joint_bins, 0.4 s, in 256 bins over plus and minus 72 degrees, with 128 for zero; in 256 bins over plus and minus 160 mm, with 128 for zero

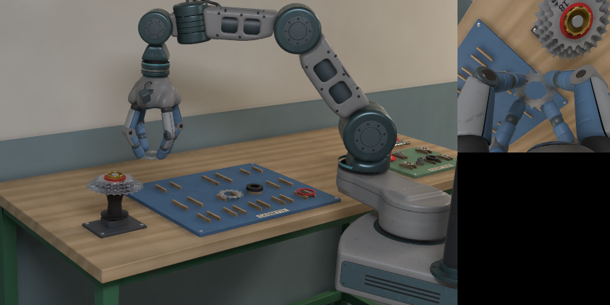R joints 31 -57 31 69 0 80 51, 609 116 143, 0 0 -100, 91 -41 0, 46, tips 0 -30 157, 33 0 158, 0 35 158, -31 0 158. Torso joints 508. Base. Camera -258 1447 605, 44 -85 -28, -88 -47 5

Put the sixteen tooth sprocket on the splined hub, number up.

108 138 140 109 127 135 138 49 128 128 128 128 128 128 128 128 128 128 128 128 127 128 128 128
